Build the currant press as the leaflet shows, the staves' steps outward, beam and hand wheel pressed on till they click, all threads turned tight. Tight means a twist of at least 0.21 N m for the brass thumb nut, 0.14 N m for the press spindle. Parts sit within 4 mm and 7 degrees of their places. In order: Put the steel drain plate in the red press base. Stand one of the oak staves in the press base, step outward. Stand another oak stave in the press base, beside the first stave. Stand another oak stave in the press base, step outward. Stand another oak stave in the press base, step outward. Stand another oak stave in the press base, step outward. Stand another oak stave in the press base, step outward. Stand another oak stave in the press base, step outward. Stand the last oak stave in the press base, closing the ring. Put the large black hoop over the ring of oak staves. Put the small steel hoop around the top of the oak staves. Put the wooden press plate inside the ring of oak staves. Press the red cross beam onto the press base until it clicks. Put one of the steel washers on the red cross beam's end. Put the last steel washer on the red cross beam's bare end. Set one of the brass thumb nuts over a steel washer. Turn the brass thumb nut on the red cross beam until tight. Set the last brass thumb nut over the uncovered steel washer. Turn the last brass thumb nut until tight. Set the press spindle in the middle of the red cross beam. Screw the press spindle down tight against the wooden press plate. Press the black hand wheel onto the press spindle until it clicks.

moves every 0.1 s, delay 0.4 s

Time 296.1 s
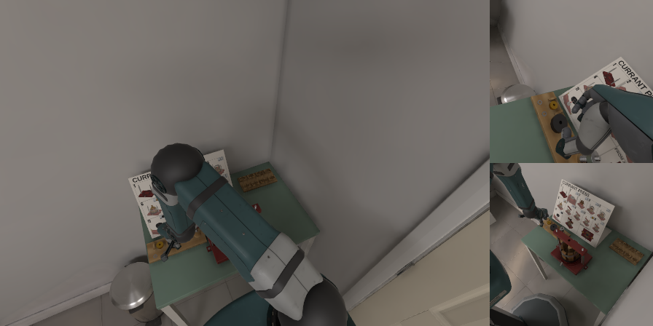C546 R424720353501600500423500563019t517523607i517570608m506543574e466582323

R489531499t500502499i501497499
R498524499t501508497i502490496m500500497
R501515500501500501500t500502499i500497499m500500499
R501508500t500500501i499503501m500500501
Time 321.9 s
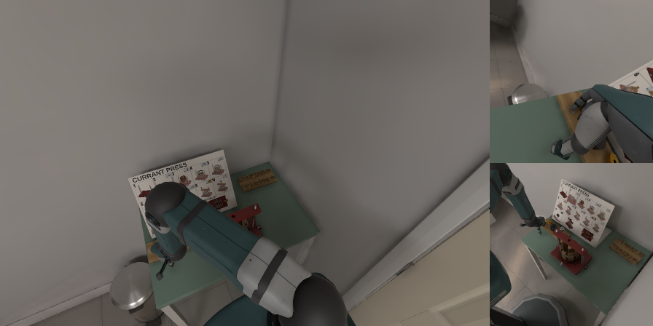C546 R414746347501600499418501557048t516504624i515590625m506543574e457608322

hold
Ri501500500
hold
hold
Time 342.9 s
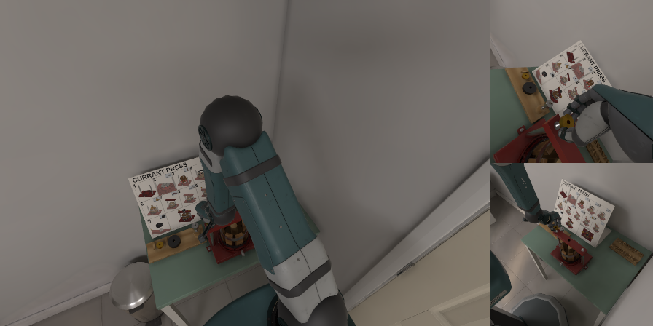C546 R465696362508599507434500575021t515528624i524564626m506563625e493557324

R501510500
R500506500
R500502500499502501500
R501500501496510506500
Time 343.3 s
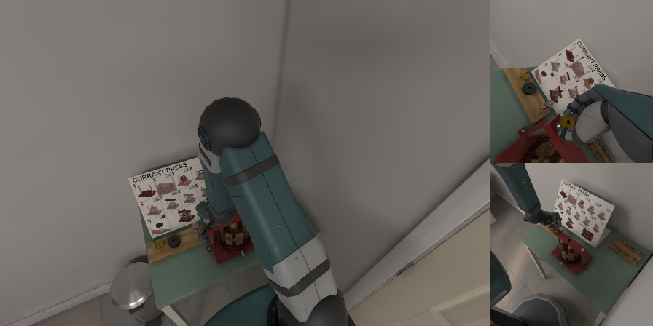C546 R464698363506600505436500577021t515528624i524564626m506563625e492558325

R502500501493519511500
R503500501492523514500
R503501501493524515500
R504501500494524516500
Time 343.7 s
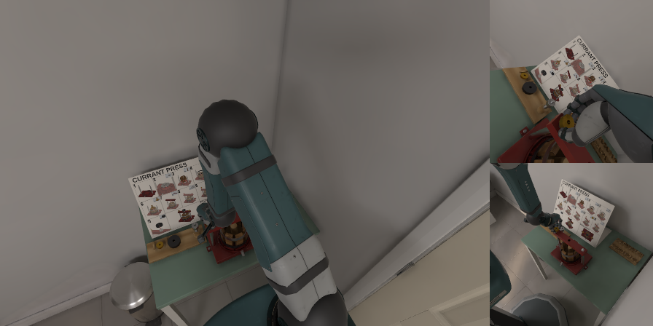C546 R464700363505600503439500579021t514528624i524564625m506563625e491561327

R504501500495524518500
R504502499497524520500
R504502499498522520500
R502501499499514513500t504515495
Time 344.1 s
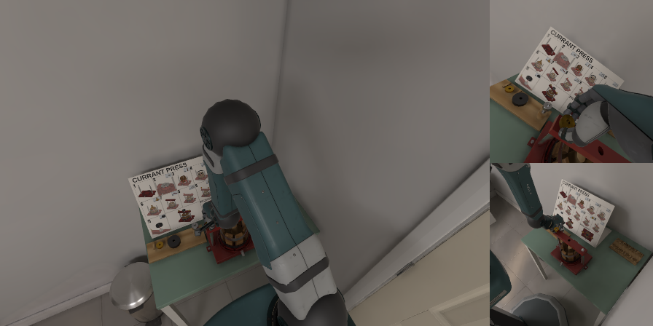C546 R465700363484599494468500595021t514528624i524564625m506563625e492562329

hold
R500500500500501501500
R500500500
Rt503512497i499493498m500496499
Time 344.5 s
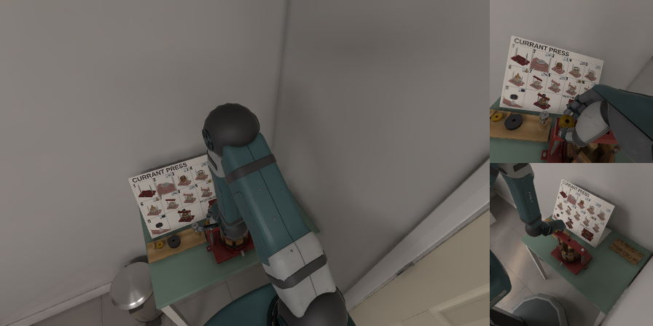C546 R465700363457590500500500600021t514528624i524564625m506563625e492566332

Rt501504500i499498500m500499500
Rt500499500i500501500m500501500
Rt500497500i500503500m500503500
Rt500495500i500505500m500505500
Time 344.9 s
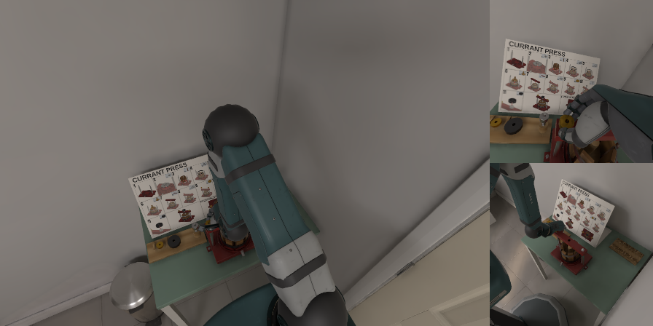C546 R465700363455589501502500600023t514527624i524565626m506564625e492567333

Rt500488500i500514499m500514500
Rt501491500i500511499
Rt501495500i500507500m500508500
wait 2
R500500500501498499500
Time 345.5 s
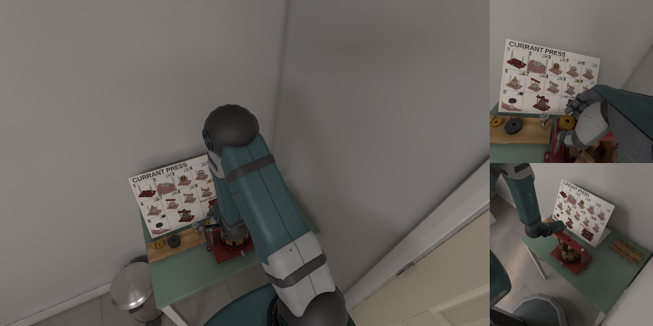C546 R465700363455589500502500600040t514519624i524574625m506573625e492567333

R498500500503490491500
R497499500505480482500
R496498500506474478500
R495498501506473478500
R493500503505473479500
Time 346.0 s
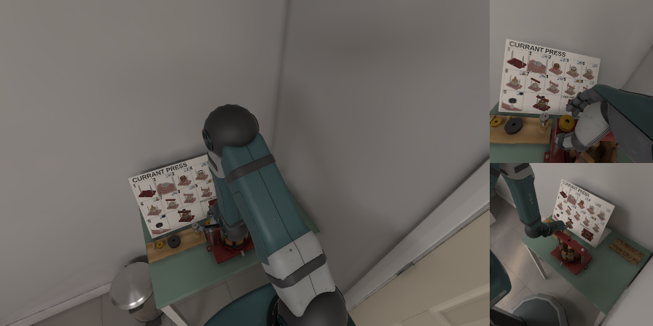C546 R465701363456590501501500600047t515516624i524578626m506578625e492567333

R491500505505475482500
R486500504503483489500
R481500503501491496500
R481500506
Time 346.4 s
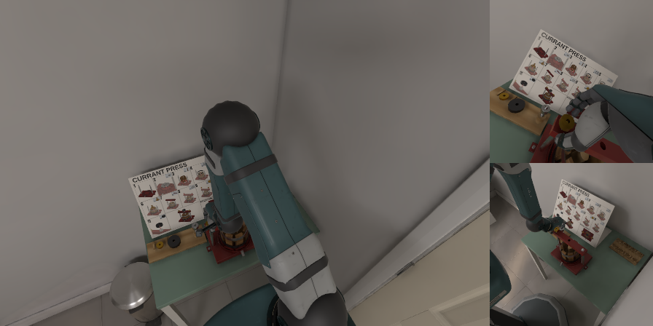C546 R465701363483598498467496594047t515516624i524578626m506578625e492563330

R484500511500499501500
R490500516500501501500t500506500
R498500519500502500500t498508500
R508500518500504500500t495509500
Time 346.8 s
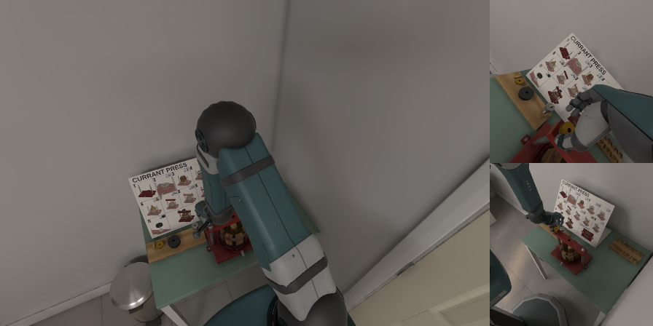C546 R460701364501600500443500582049t515514624i524578626m506578625e490562328

R515500514501505501500t490507499
R519501505500504501500t488502499
R519501496500503500500t490497500
R515501488t494494500
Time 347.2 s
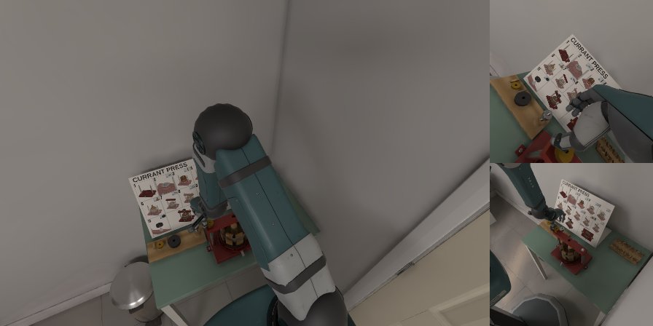C546 R457701370501600500444501583050t523513625i524578626m506578625e490563329

R509500483500500500500t498493501
R500500482500498500500t503494501
R493500484500496500500t505495501
R486501489500495500500t506497500
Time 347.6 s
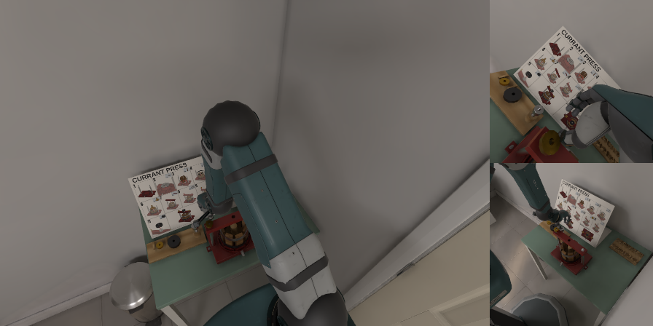C546 R463701373500600500449500586039t513524623i524578626m506578625e492563330

R482500495500496500500t507499500
R482500503500497500500t506502500
R485500510t504505500
R491500516500501501500t501506500
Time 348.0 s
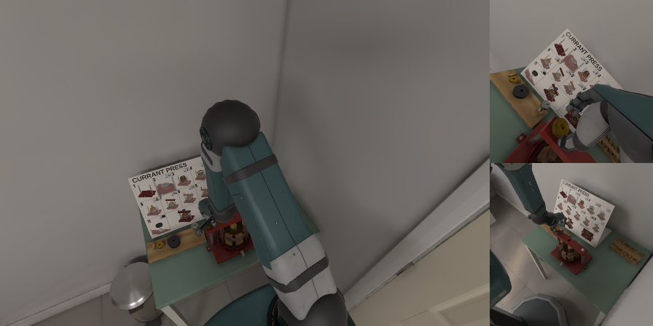C546 R463701366500600500446500584047t509515624i524578626m506578625e491562329

R499500518500503501500t499507500
R507500517500504500500t496508500
R514500514500504500500t492506499
R519501505500504500500t490502499
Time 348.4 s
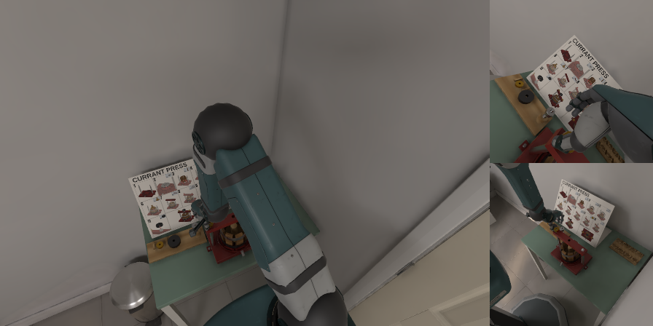C546 R457701367501600500442500582052t519511625i524578626m506578625e489563328

R520501496500503500500t489497500
R516501488t492493501
R509501483500499500500t495490501
R501501481500497500500t499489501
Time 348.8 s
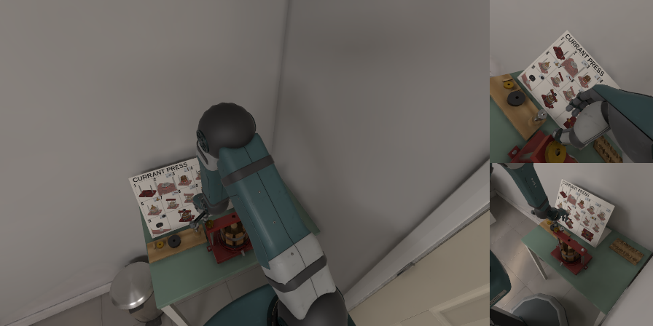C546 R459701373500600500447500585040t522522624i524578626m506578625e491563330

R494501482500496500500t502490501
R487500488500496500500t505493501
R483500494500496500500t507497500
R482500503500497500500t506500500
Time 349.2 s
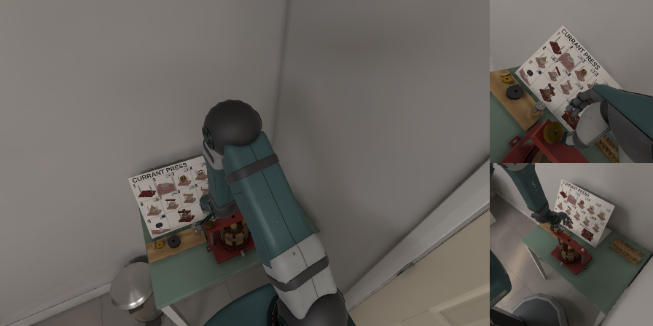C546 R464701370500600500449500586041t509522624i524578626m506578625e493562330

R485500510t505504500
R492500516t503506500
R499500518500502500500t500509500
R507500518500504500500t497511500
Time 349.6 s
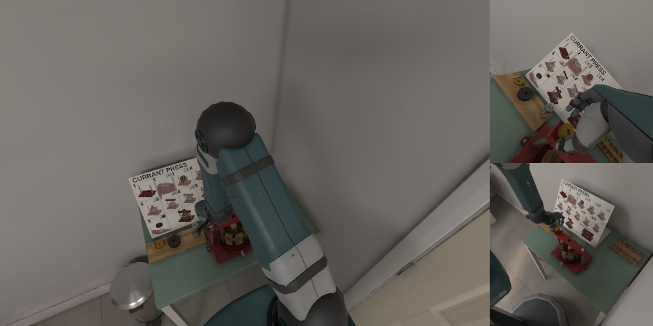C546 R460701365500600500444500583053t511509624i524578626m506578625e490562328

R514500514500504500500t491510500
R519501505500504500500t489505500
R520501496500503500500t488499500
R516501488t491495500
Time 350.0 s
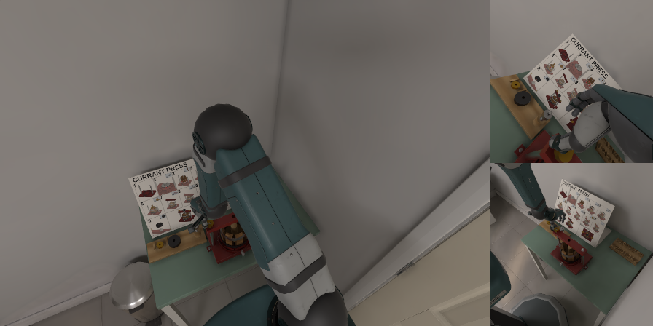C546 R457701370500600500444500583053t524510624i524578626m506578625e489563329

R510501484t494492500
R505501487t498490500
Rt501491501
Rt504496501
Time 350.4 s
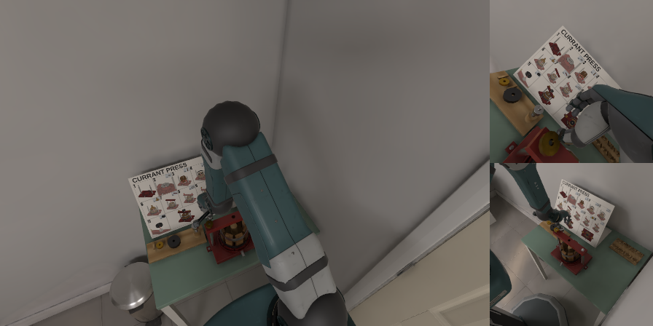C546 R463701373500600500449500586038t516525624i524578626m506578625e492563330

Rt505500501
R500500499500499500500
R496500493500498500500
R490500488500496500500t503502500
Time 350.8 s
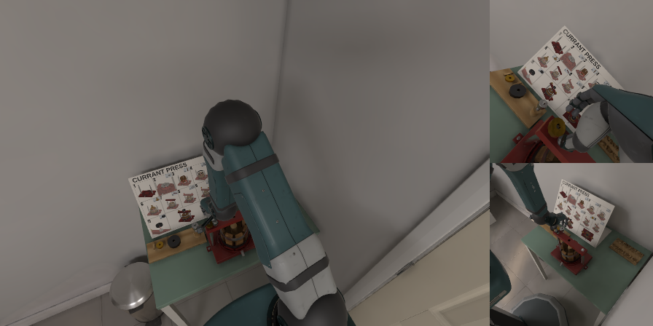C546 R465701369500600500449500586046t510516624i524578626m506578625e493562330

R484500489500495500500t505502500
R481500495500496500500
R481500505t506505500
R485500512500499501500
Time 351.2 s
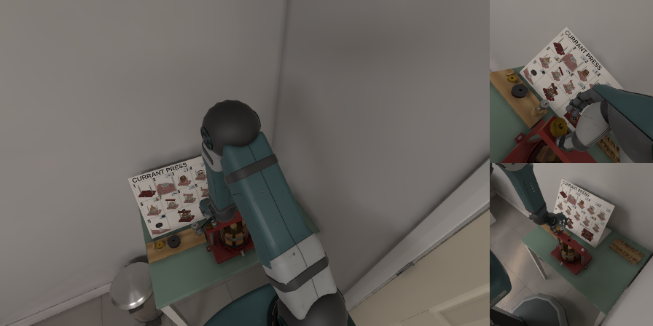C546 R464701367500600500447500585048t511515625i524578626m506578625e492562329

R492500517500501500500t501508499
R500500519500502500500
R509499517501504500500t496506499
R516500512501504500500t494503499
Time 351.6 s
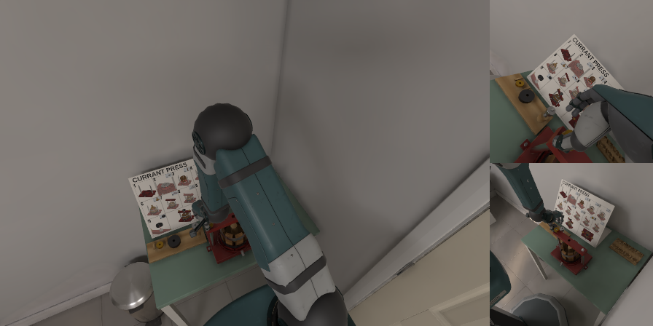C546 R457701366500600500443500582051t518512625i524578626m506578625e489563328

R519500503500504500500t492499500
R519501494500503500500t492496501
R514501487t494493501
R508501482500499500500t496490501
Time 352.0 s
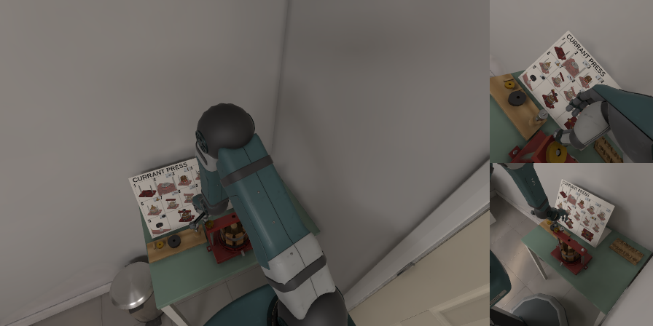C546 R459701373500600500446500584041t521522624i524578626m506578625e490564330

R498501481500497500500t500489501
R490501483500496500500t503490501
R484500489500495500500t507493501
R481500497500496500500t508498501
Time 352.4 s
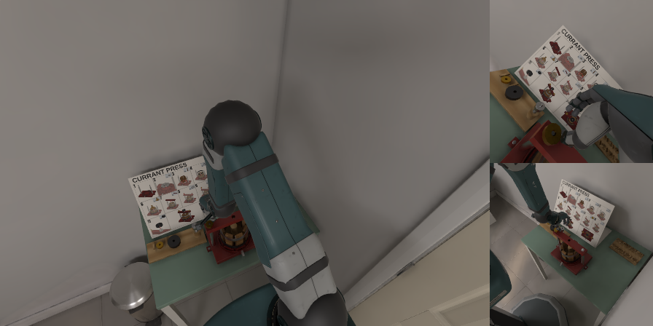C546 R464701370500600500449500586039t511524623i524578626m506578625e493563330

R483500507t507502501
R487500514t504505500
R496500517500501500500t502507500
R504500518500503500500t498509500
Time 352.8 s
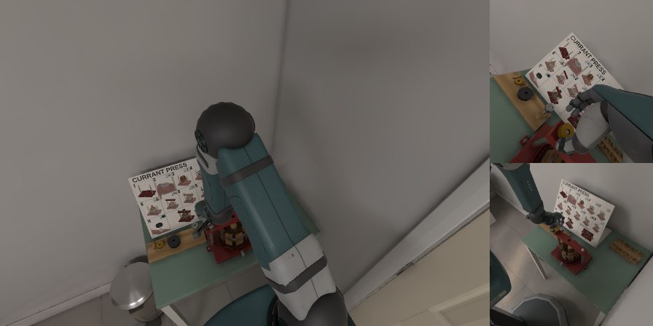C546 R460701365500600500444500583053t512510624i524578626m506578625e490562328

R511500516500504500500t495509500
R518500510500504500500t491506500
R520501500500503500500t488501499
R518501490500502500500t490496500
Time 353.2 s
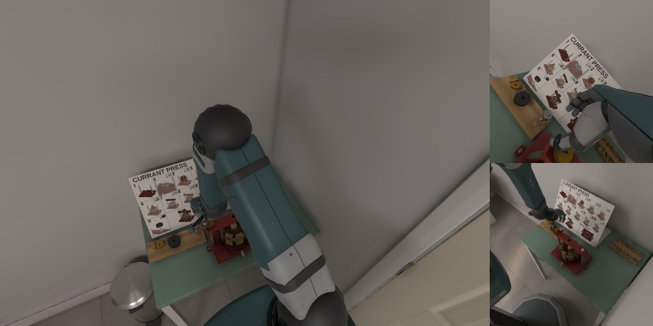C546 R457701370500600500444500583052t524511625i524578626m506578625e489564329

R511501483t492493500
R504501480500498500500t496491500
R496501481500496500500t500490501
R488501485500495500500t504492501
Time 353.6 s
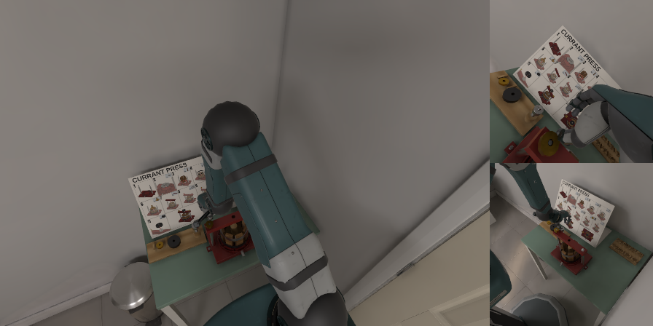C546 R463701373500600500449500586038t516525624i524578626m506578625e492564330

R483500492500496500500t507495501
R481500500500496500500t509499501
R484500509t509504500
R489500516500500500500t507507500
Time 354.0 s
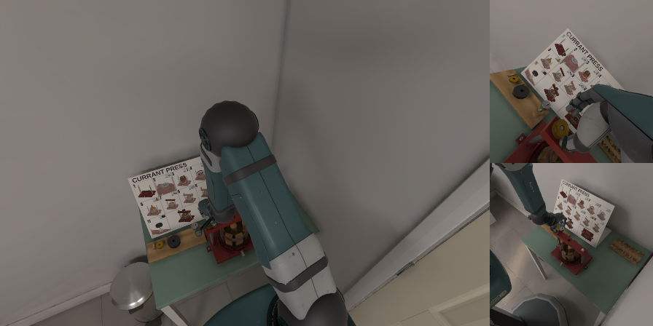C546 R463702366500600500446500584048t506515624i524578626m506578625e491563329

R497500519500503500500t503510500
R505500519500504501500t499513500
R513500515500504500500t494515500
R517500510501504500500t491516500
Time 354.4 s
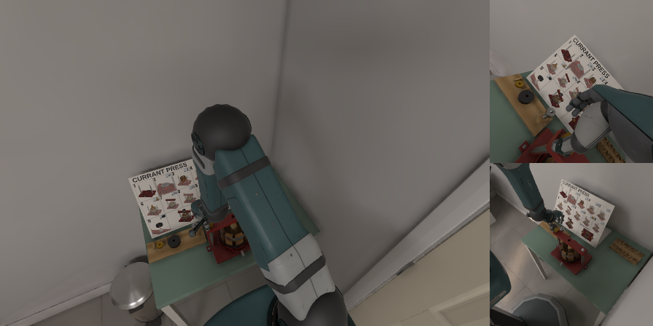C546 R457702367500600500442500582057t517506624i524578626m506578625e488563328

R513500506t485515500
R507500504t478513500
Rt472511500
R501501501t468507501
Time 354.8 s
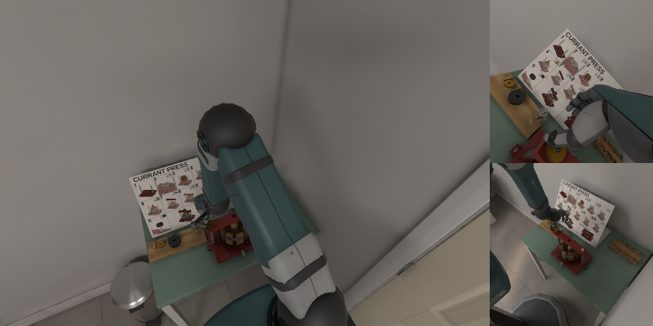C546 R460702373500600499448501585053t536510624i524578626m506578625e491564331

Rt465507501
R502501501t464503501i500499499
R511501500500500500500t472507501i499495499m500496499
R519500496500501500500t475517499i499490498m500491498
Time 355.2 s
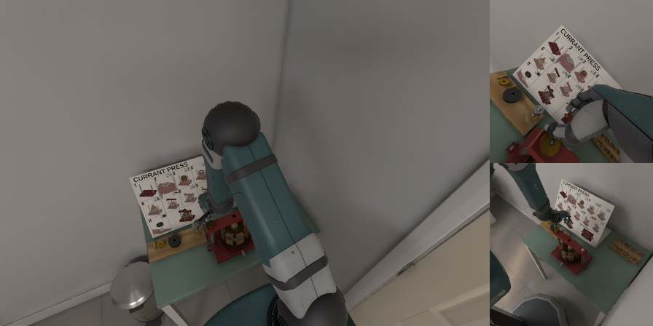C546 R463701374500600500450500587044t543519622i524578626m506578625e493564332

R517500487t475526495i498485497m500486496
R510499479501494498500t472520498i499487498m500488497
R497500475505483493500t485481505i501505502m500504503
R486501477509473487500t492476507m500508504
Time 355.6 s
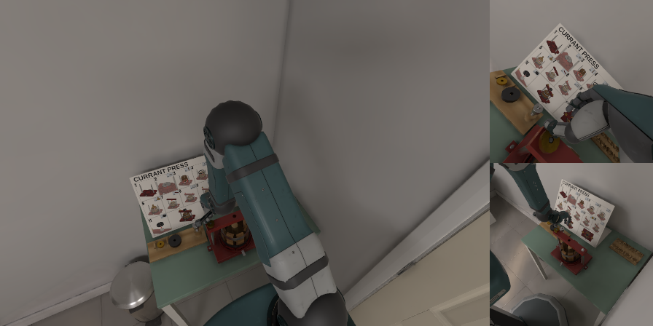C546 R466701374499600499453500588036t547524620i524575625m506576624e495564332

R483502480513468485500t495478505i501510502
R489502482514470487500t501495501i500495500m500494500
R495500488509481492500t501506500i500498500m500498500
R497500495504493497500t501518497i499494499m500494498
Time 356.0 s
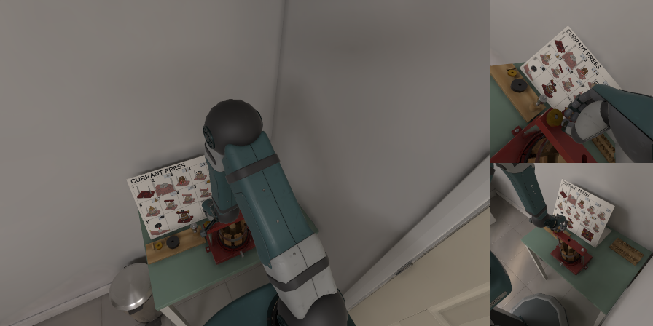C546 R467701367505600505441499580015t516538621i523567624m506568624e492562330

Rt501517496i499495498m500496498
R500500501t501515496i499494498m500495498
Rt502514496i500496499
R499499502498503501500t502514496m500494498
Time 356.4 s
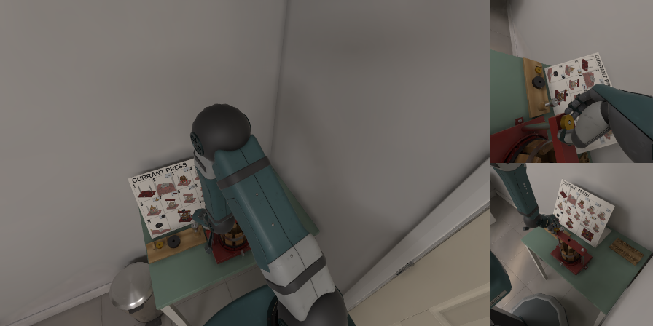C546 R464702361516596524417500555028t515526624i524569625m506568625e488563327

R500499504491515508500t502515496i500496500
R501499505484529515500t502517495i499496499m500493498
R502499505483536519500t503518495i499495499m500492498
R503499504484538522500t505520494i499495499m499490497
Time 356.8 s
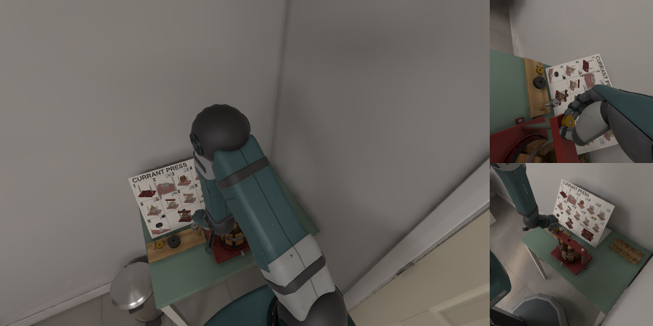C546 R464702361516596524417500555021t515530624i523565624m506568624e488563327

R505500503487538524500t508521494
R506501502490535524500t510522493i499495499m499488496
R504501502495522516500t512523493i498494498m500487496
R504501501498509506500t505521492i498493497m500486494
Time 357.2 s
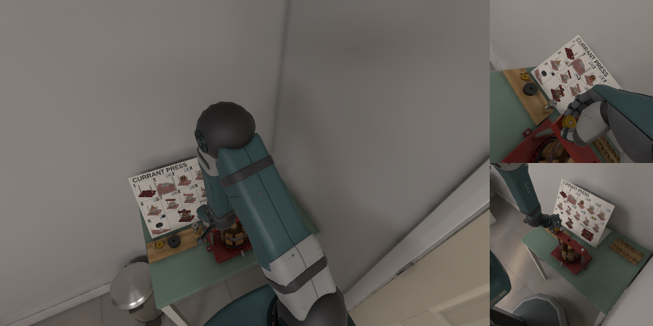C546 R464702361500600501445499583021t510530624i523563624m507569625e490562328

Rt504523491i499491497m499484494
hold
R503500501t504525490m499484494
hold
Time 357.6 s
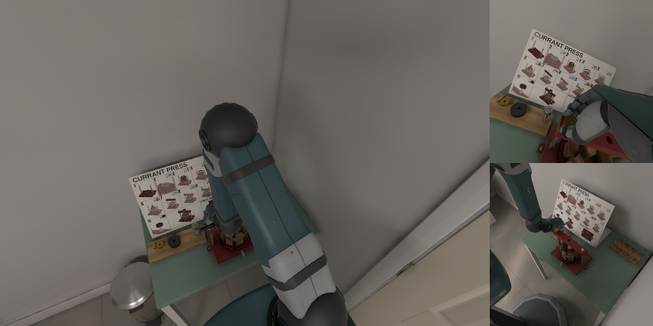C546 R464702362471596495482500598018t515533624i523563625m507569625e491564331

Rt503520493i498493498m499487496
R501500501500500500500t501507498i499498499m499495499
R499499501500497498500t500499500i500501500m500501500
R498499501503485489500t500497500i500503500m500503500
R497500501507472480500t500496500i500505500m500505500
R497500500511465477500t500490500i500509501m500508500
R498500499514463477500t500489500m500503500
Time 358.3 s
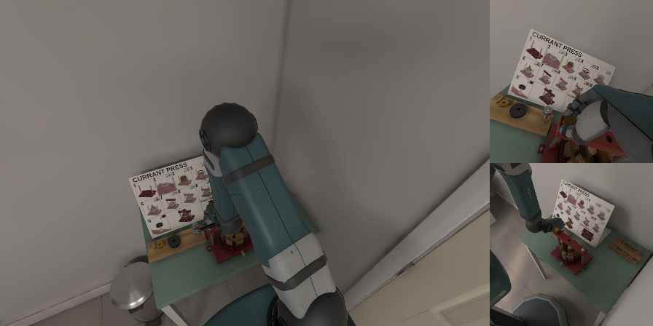C546 R464702362471596495482500598019t515532624i524563624m506569625e491564331

R499500497517463479500t499490500m500499500
R500501496518466482500t500506500i500494500m500494500
R500501497512478489500t500513500i500488500m500488500
Rm500488500
